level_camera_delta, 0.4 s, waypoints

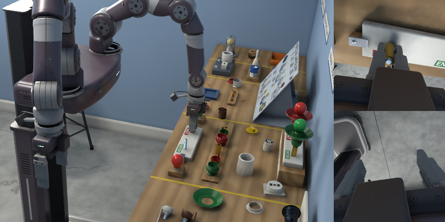R -258 725 989, 0 100 0, -25 0 -97, 94. L 159 947 1639, 0 100 1, -25 1 -97, 17. Base. Camera 1792, 3 47 88, 100 -5 0

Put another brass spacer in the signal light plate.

R500500500 L500500500500500500517 B500500500
